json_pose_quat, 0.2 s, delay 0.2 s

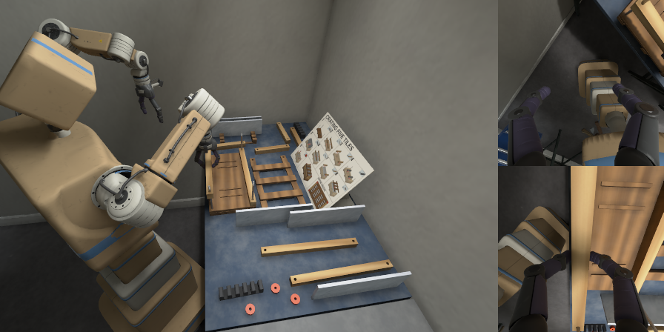R 423 -85 126, 1 -1 -100, 72 -69 2, 21, tips 0 -20 146, 0 18 147. L 384 204 291, 0 0 -100, 0 -100 0, 100, tips 0 59 146, 0 -58 147. Base. Camera -80 -677 821, 59 44 -68, 61 -80 2
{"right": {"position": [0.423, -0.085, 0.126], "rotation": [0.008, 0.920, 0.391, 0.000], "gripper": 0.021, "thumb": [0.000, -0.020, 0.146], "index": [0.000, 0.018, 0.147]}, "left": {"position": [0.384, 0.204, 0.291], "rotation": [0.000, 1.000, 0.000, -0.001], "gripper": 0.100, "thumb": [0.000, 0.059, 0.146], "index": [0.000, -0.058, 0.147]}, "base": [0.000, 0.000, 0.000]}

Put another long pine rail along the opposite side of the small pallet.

{"right": {"position": [0.422, -0.084, 0.122], "rotation": [0.008, 0.920, 0.391, 0.001], "gripper": 0.006, "thumb": [0.000, -0.013, 0.144], "index": [0.000, 0.005, 0.142]}}
